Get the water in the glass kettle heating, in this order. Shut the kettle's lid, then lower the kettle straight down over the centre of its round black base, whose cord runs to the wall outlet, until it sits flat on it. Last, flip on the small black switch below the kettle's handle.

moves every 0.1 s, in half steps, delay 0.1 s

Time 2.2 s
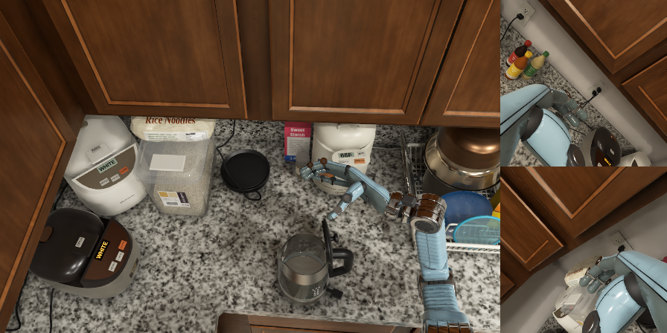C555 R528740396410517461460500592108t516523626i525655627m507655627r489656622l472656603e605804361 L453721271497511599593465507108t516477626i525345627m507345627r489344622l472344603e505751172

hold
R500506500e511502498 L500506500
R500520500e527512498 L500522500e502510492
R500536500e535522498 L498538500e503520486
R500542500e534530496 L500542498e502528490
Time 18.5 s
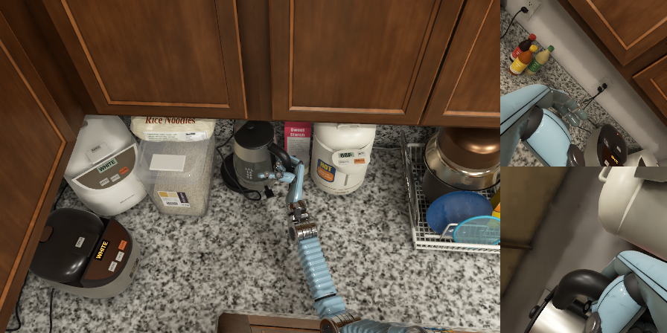C555 R500790461413472541547481586030t512516624i521564570m506562569r491558563l479557557e541820341 L452732272497511599593465507108t516477626i525345627m507345627r489344622l472344603e505758169

R466494523i502501495m498502499r499502501l501502497e474464531
R468494523i501501493m499502498r499501500l501503496e478462534
R468496521i498500492m501503497e484462533
R473496518e488464532
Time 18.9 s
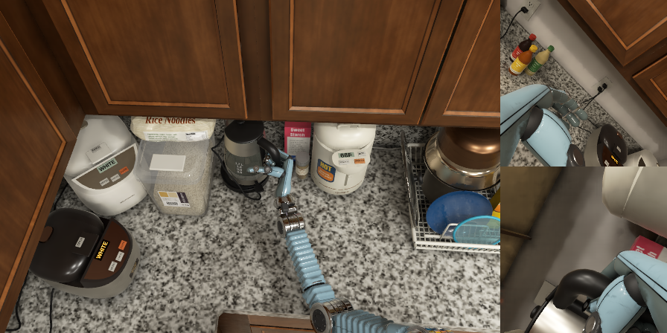C555 R492792467414472542548481586030t512516624i523565569m504562569r490558563l479557557e537812348 L452732272497511599593465507108t516477626i525345627m507345627r489344622l472344603e505758169

R484492509e493476521
R494488499i500501499m501500500r500500499l501501499e498490508
Ri500502498m502501500l501502499e500496502
Ri500503496
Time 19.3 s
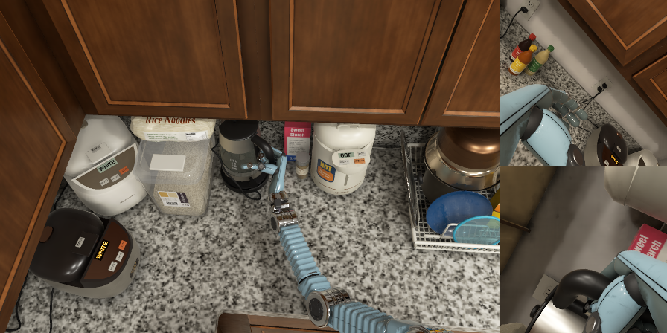C555 R489792470414472542548481586030t512516624i521564570m506562569r490558563l479557557e536810350 L452732272497511599593465507108t516477626i525345627m507345627r489344622l472344603e505758169

Ri499502495m502502498r500500498l501503498
R501490496i499501494r500501498
R502500492507500506500i499501493m499502497l501504497
R503512486
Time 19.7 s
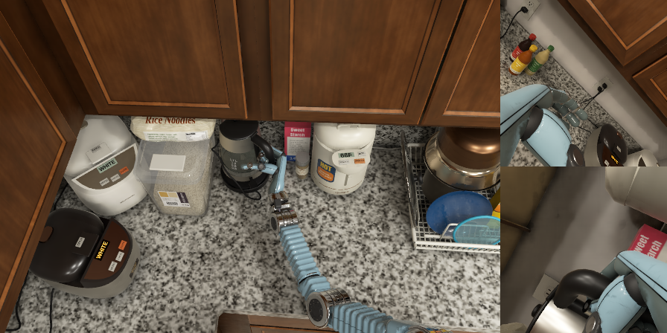C555 R489793470414472542548481586030t512516624i521564570m508562569r491558562l479557557e536810350 L452732272497511599593465507108t516477626i525345627m507345627r489344622l472344603e505758169

R503518486507500506500
R503516488
R502510492
R501510496506498501500
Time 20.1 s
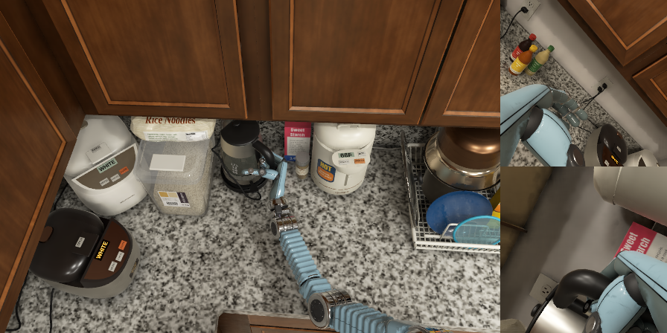C555 R490798468414470542549481585030t512516624i521564569m506562569r491558562l479558557e537811350 L452732272497511599593465507108t516477626i525345627m507345627r489344622l472344603e505758169

R500510498
R501508496503500503500
hold
Ri501501497m500501501r499500501l501500499
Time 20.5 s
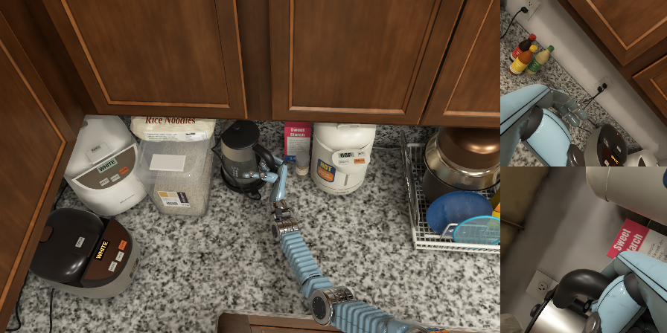C555 R490801468414470542548480585030t512516624i521564569m506562568r491558562l479558557e538811351 L452732272497511599593465507108t516477626i525345627m507345627r489344622l472344603e505758169

Ri502502496m499501501l501500498
R500498498m499502501r499501502l501500497
Ri500501494r500501500l501501496
Rm500502499l501503496
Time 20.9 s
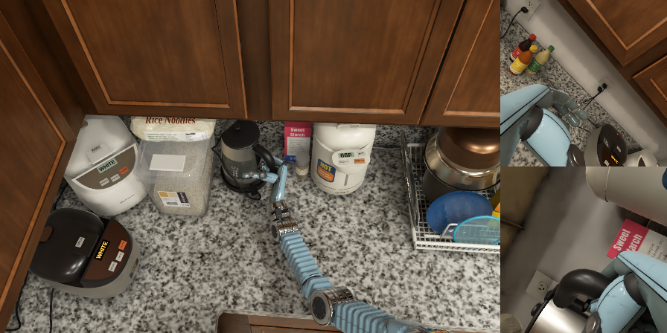C555 R490801468414470542548480585030t512516624i522564570m506562570r490558563l479556557e538811351 L452732271497511599593465507108t516477626i525345627m507345627r489344622l472344603e505758169

Ri498501493m500502498l502503496
Ri499499505m500500506r500500504l502501505
Ri500502509m499502510r499501510l500501508
Ri500503509m498503510l499501508
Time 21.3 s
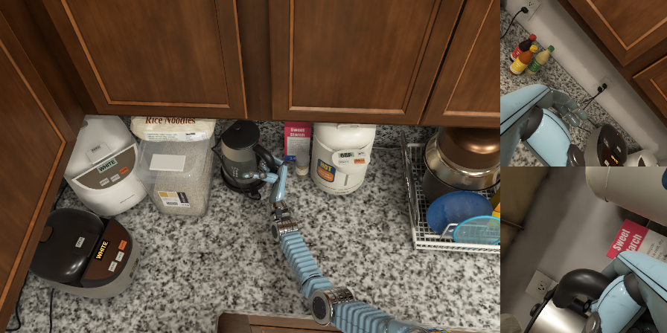C555 R490801468414470542548480585030t512516624i521563572m506562573r491558566l479556559e538811351 L452732271497511599593465507108t516477626i525345627m507345627r489344622l472344603e505758169

Ri500504509m498504510r499502510l499502509
Ri500504509m500504510r500502509l500503508
Ri500505509m501501507r500501508l501504508
Ri500506509m501499506r500500505l502505508
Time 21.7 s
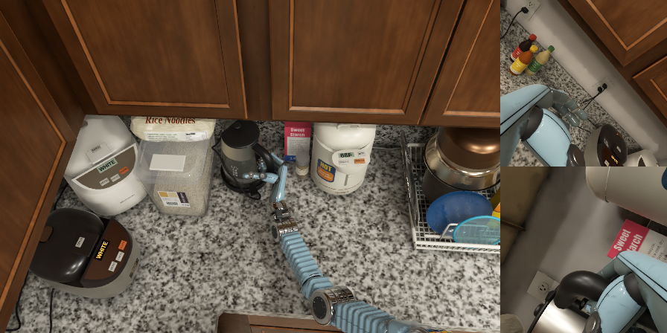C555 R490801468414469541548479585034t512516624i521568585m504567587r490560579l478559571e538811352 L453732271497511599593465507108t516477626i525345627m507345627r489344622l472344603e505758169

Ri501506509m501498504l501505508
Ri501503507m501497504l501505508
Ri500498504m500498503r500499500l501503507
Ri499496503l501502506
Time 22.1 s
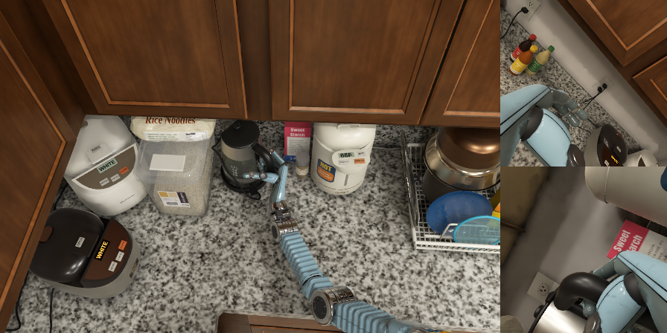C555 R490801467414469541549479585036t512516624i522574595m505564592r490560583l478565580e538811352 L453732271497511599593465507108t516477626i525345627m507345627r489344622l472344603e505758169

R498506500499500496500i499496503m499500500r500499499l501501505
Ri500498504m499502498r500500498
R498504500i500499503m499504497r500500499
Rm500505497
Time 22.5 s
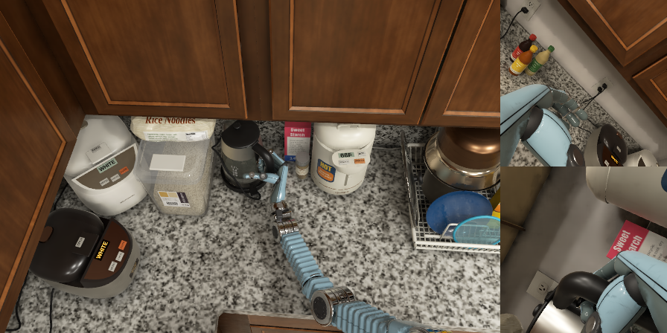C555 R490802467414471541548479585034t512516624i521569600m504564591r490559583l478566586e538811351 L453732271497511599593465507108t516477626i525345627m507345627r489344622l472344603e505758169

R502506499494502492500m501504498
R507512497481506483500m502502500l502502501
R507512497483508486500m501499502
R503504497493504494500m500497502r500501500l501501500
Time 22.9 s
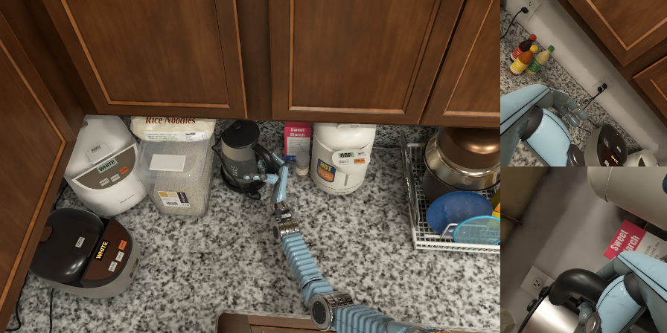C555 R491804467413481546549482585036t512516624i521569601m506568588r490560583l478566586e536813346 L452732271497511599593465507108t516477626i525345627m507345627r489344622l472344603e505758169

Rr499500501
Rm500498501
hold
hold
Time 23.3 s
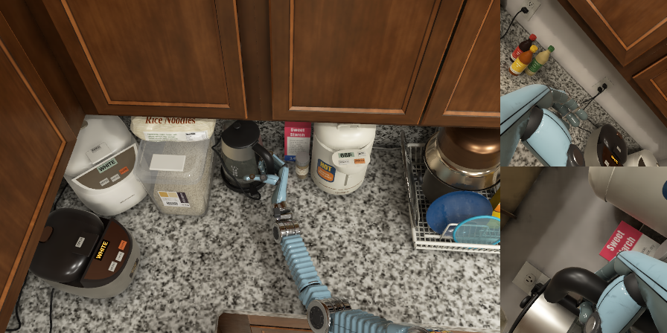C555 R491805467413483547550483585034t512516624i521569601m505565591r490560583l478567586e536813346 L452732271497511599593465507108t516477626i525345627m507345627r489344622l472344603e505758169

hold
R501500502
hold
hold
hold
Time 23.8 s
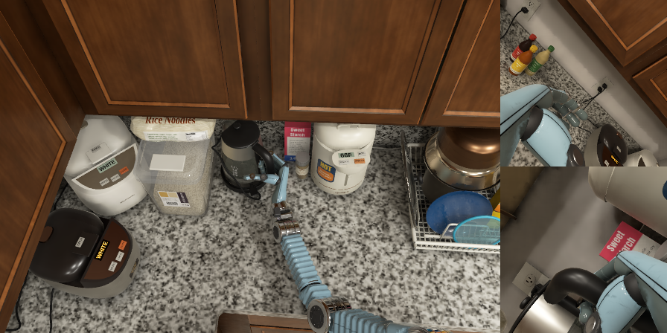C555 R491805468414482547550483585034t512516624i521569601m505565591r490560583l478567586e536813346 L452732271497511599593465507108t516477626i525345627m507345627r489344622l472344603e505758169

R506502491t502519504i503531522m500521523r499519524l498526518
R512504482t504530504i503554526m501560536r498569539l493562522
R509502486i503548519l495561515
R506502493498500500500i501527504m501540511r500546511l499533502
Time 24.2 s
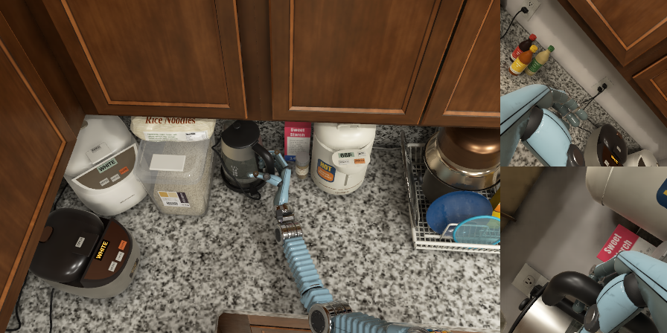C555 R493805465414483547550483585057t515541628i524616627m506614626r489614622l472621610e537816343 L453732271497511599593465507108t516477626i525345627m507345627r489344622l472344603e505758169

R507504497497500497500i501516500m500520501r500519500l501514496
R516502491493500494500t501502500i501510500m500509500r501507499
R532496479489500493500m500504500r500503500
R542492469486500491500
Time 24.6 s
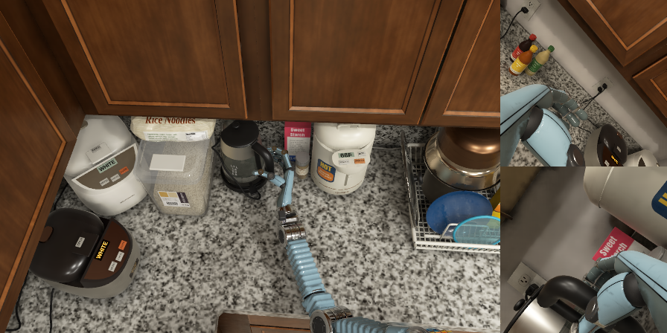C555 R496806463413489548549486586068t516547628i525631627m506632627r489632622l473634606e538819338 L452732271497511599593465507108t516477626i525345627m507345627r489344622l472344603e505758169

R544488459482500488500
R538480453482500488500e523530454
R526478457488500491500e518520465
R517482469493500494500e508510475
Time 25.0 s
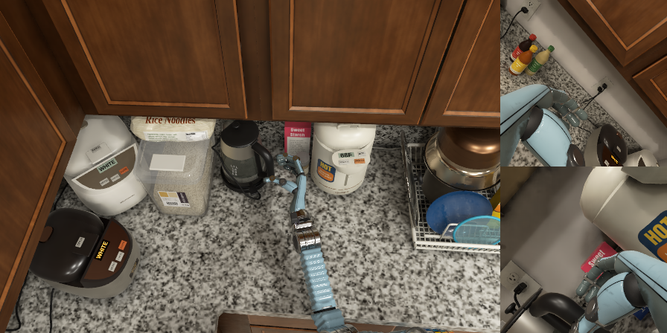C555 R505803453413502549548493587067t516547628i525631627m506632627r489632623l473634606e542825328 L453732271497511599593465507108t516477626i525345627m507345627r489344622l472344603e505758169

R506492483
R499498496500498500500
hold
R502498500
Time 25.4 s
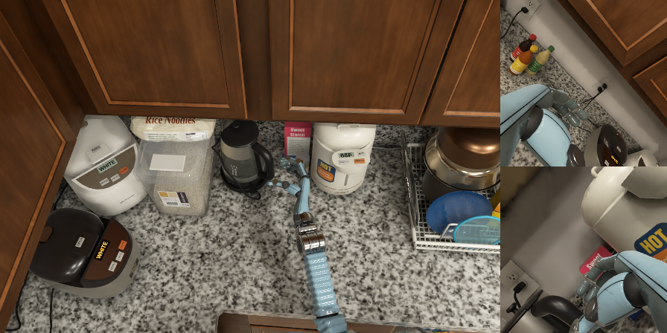C555 R505802451412504548548494588067t516547628i525631627m506632627r489632623l473634606e543826326 L452732271497511599593465507108t516477626i525345627m507345627r489344622l472344603e505758169

hold
Rt516509500i500512500m500505501r500501500
Rt546532490i502539492m500528502r499510500l498504499
R500500500t556556468i503554480m499554495r497541494l494514495
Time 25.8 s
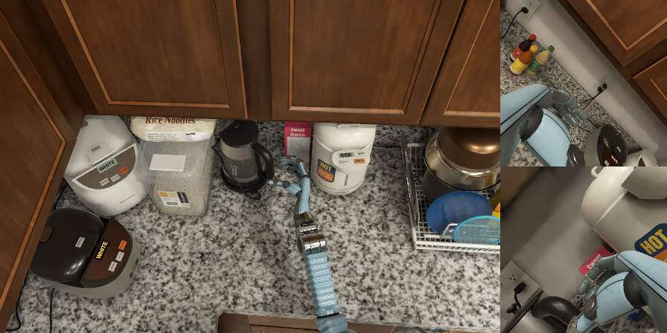C555 R505802451412504548547494588070t537558628i526648626m506642629r488635623l472635606e543826326 L452732271497511599593465507108t516477626i525345627m507345627r489344622l472344603e505758169

Rt536568446i503550469m498568473r494562477l489527488
Rt499561444i501529474m498553465r493555469l487532477
Rm499525477r495526478l490522481
Rt489513489i500507490m500508489r498508489l495507491
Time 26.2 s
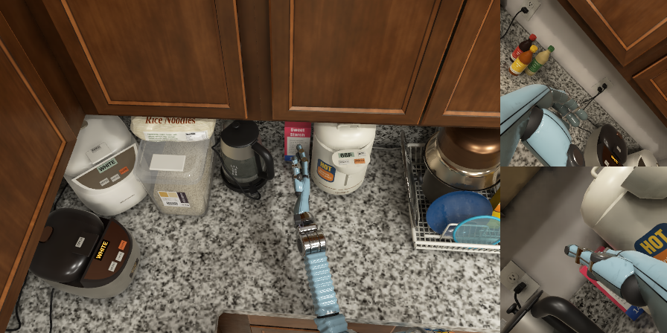C555 R505802451412504548548494588055t567635565i528699595m505714598r481701595l458670585e543826326 L452732271497511599593465507108t516477626i525345627m507345627r489344622l472344603e505758169

Rt496501502i501501499m500494508l498502498
Rt494495512i503489516m500445539r501479521l501491511
Rt486490517i503479526m501376527r506407539l508448530
Rt477486517i503474527m501363464r509364496l519398509
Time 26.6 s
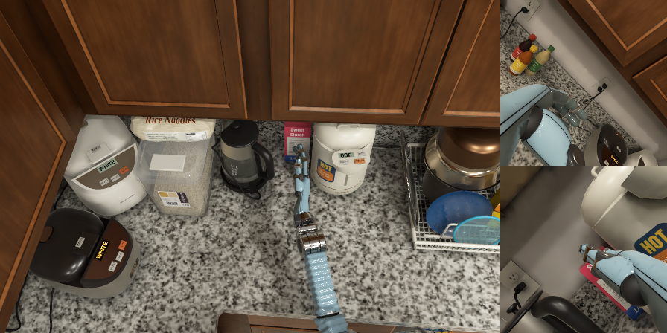C555 R505802451412504548547494588021t557632575i531690607m505650637r483668622l459655600e543826326 L452732271497511599593465507108t516477626i525345627m507345627r489344622l472344603e505758169

Rt479488510m501412437r508389444l520402464
Rt485492505i500488509r504452436l519447443
Rt493496502i499492506l506488464
Rt497498499m500500492r500500492l500499492
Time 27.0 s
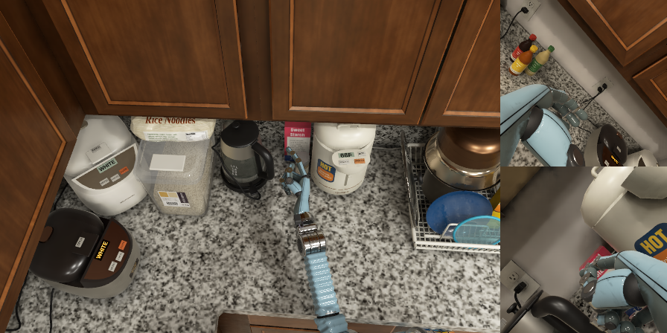C555 R505802451412504548547494588000t535620585i532669625m506562575r491558566l479558560e543826326 L452732271497511599593465507108t516477626i525345627m507345627r489344622l472344603e505758169

R500500498498500500500i500497502l500500497
R506504491496498493500t500500501r499500498
R510506484491494486500t500500501
R514510476487490478500
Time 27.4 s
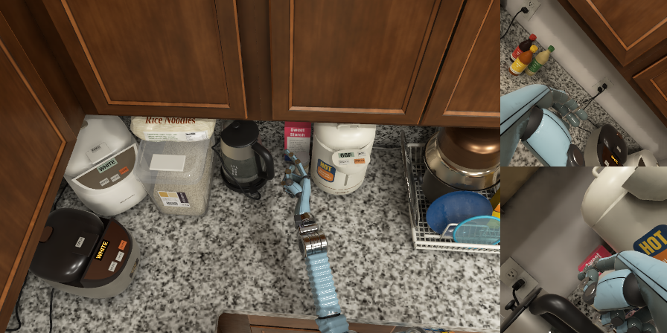C555 R506803449412510546545495589000t534619586i532666627m506563569r490558563l479558557e546827326 L452732271497511599593465507108t516477626i525345627m507345627r489344622l472344603e505758169

R517512471484486472500
R518514467482486471500
R514514466482486471500
R502516466483484469500
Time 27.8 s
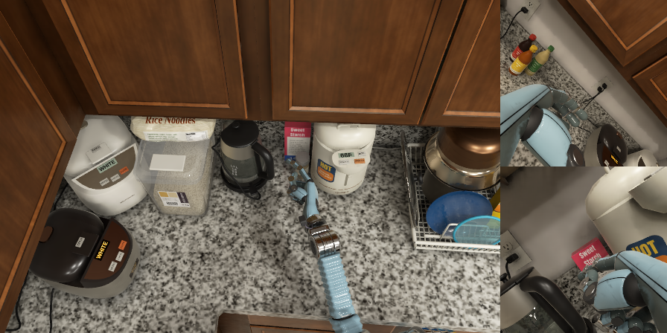C555 R510807442413535534536498593000t534619585i532666627m506563569r490558563l478558557e555831328 L453732271497511599593465507108t516477626i525345627m507345627r489344622l472344603e505758169

R488518464483484469500
R469520464482486471500
R453522464482486471500
R439526463483484469500
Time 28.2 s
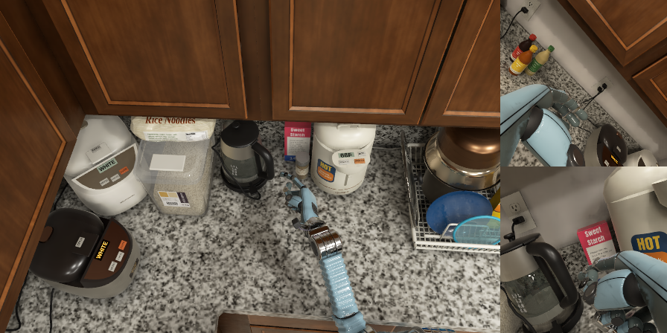C555 R505812434419554521527503596000t534619585i532666627m506563569r490558563l478558557e556831329 L453732271497511599593465507108t516477626i525345627m507345627r489344622l472344603e505758169

R430528465482486471500
R432530482486488474500
R439534504489490479500
R459534525493494488500
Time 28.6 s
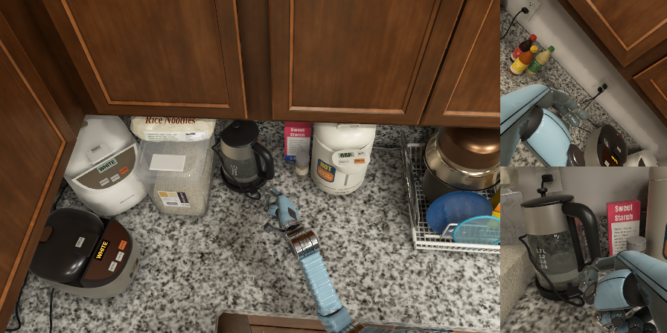C555 R490821429432573505518511598000t534619585i532666627m506563569r490558563l478558557e546825334 L452732271496511599593465507108t516477626i525345627m507345627r489344622l472344603e505758169

R477528538
R487526538
R490526533
R495526519
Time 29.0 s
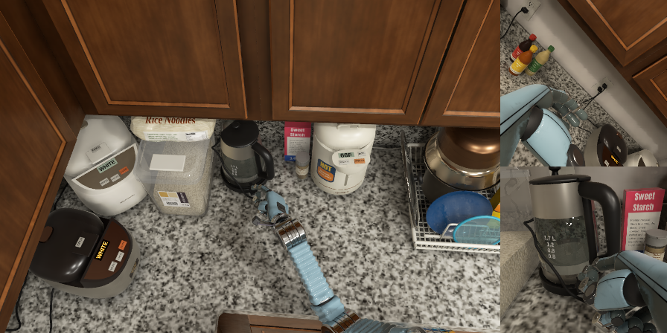C555 R485828436434575503517512598000t534619585i532666627m506563569r490558563l478558557e545823339 L453732271497511599593465507108t516477626i525345627m507345627r489344622l472344603e505758169

R500522508
R501522502
R502522500500500500500
R502522500
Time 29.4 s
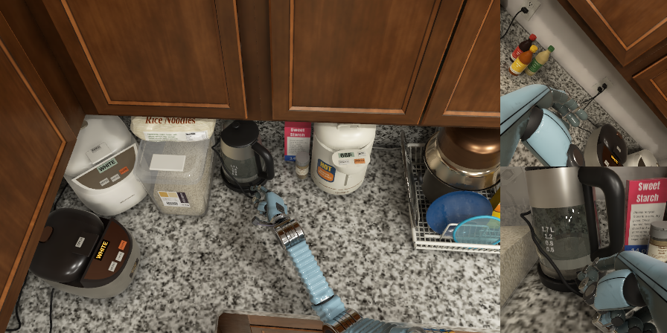C555 R485833437433574503517512598000t534619585i532667627m506563569r490558563l478558557e546824338 L452732271497511599593465507108t516477626i525345627m507345627r489344622l472344603e505758169

R502520500
R500512500
Ri499500500
hold
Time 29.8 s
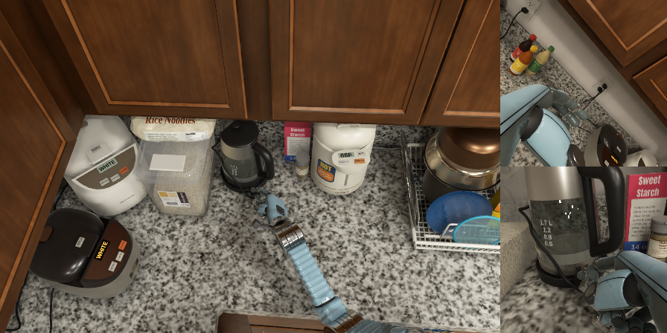C555 R485835437433574504517511598000t534619585i533667627m506563569r490558563l478558557e547824338 L453732271497511599593465507108t516477626i525345627m507345627r489344622l472344603e505758169

Ri498500500
R500502500e505500505
R500488498i497500501
R503470497i497499501
R504454491498498501500i499499501
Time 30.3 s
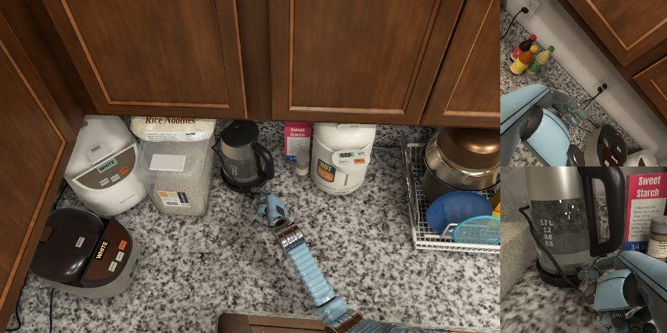C555 R485833437433575503517511598000t534619585i531667627m506563569r490558563l478558557e547824338 L452732271497511599593465507108t516477626i525345627m507345627r489344622l472344603e505758169

R506450481i501499500
R513452464498500500500
R516454448
R518456442
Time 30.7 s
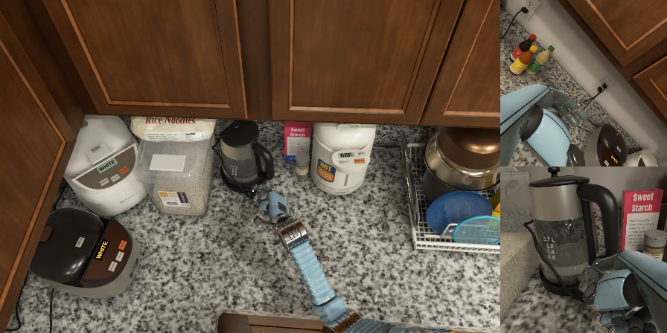C555 R488823431433574502517512598000t534619585i531666627m506563569r490558563l478558557e546824336 L452732271497511599593465507108t516477626i525345627m507345627r489344622l472344603e505758169

R518460442
R515468452
R510476467e511506498
R504486482e512504509
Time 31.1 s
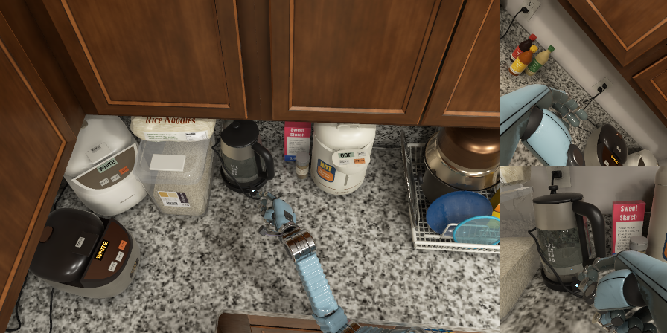C555 R491814420433574503517512598000t534619585i531666627m506563569r490558563l478558557e546826332 L452732271497511599593465507108t516477626i525345627m507345627r489344622l472344603e505758169

hold
hold
hold
hold
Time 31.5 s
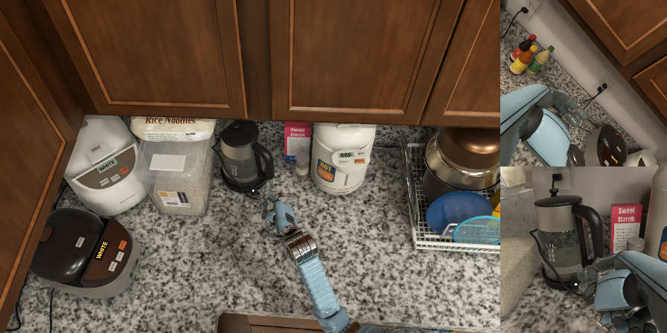C555 R491814419433574502517513598000t534619585i531666627m506563569r490558563l478558557e547826333 L452732271497511599593465507108t516477626i525345627m507345627r489344622l472344603e505758169

hold
R500502500
hold
hold
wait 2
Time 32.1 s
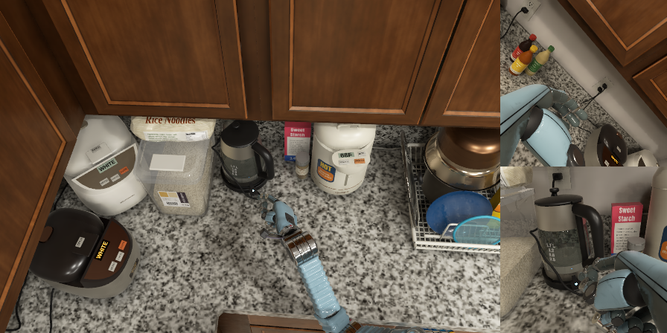C555 R491814419433574502517513598000t534619585i531666627m506563569r490558563l478558557e547826333 L452732271497511599593465507108t516477626i525345627m507345627r489344622l472344603e505758169

hold
hold
hold
hold
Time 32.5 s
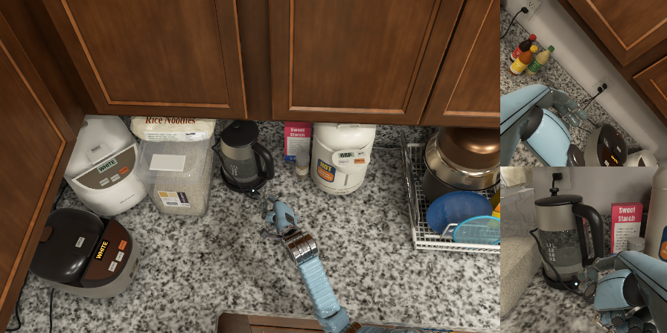C555 R491814419433574502517513598000t534619585i531666627m506563569r490558563l478558557e547826333 L452732271497511599593465507108t516477626i525345627m507345627r489344622l472344603e505758169

hold
hold
hold
hold
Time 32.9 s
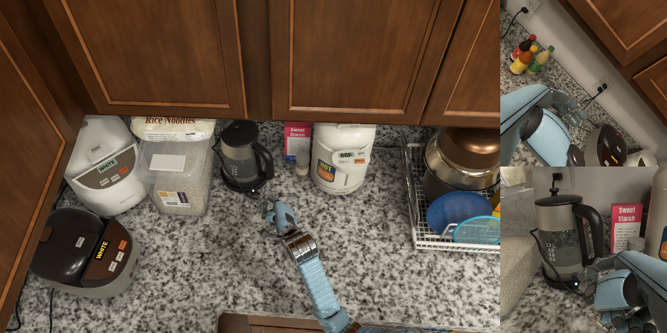C555 R491814419433574502517513598000t534619585i531666627m506563569r490558563l478558557e547826333 L452732271497511599593465507108t516477626i525345627m507345627r489344622l472344603e505758169

done
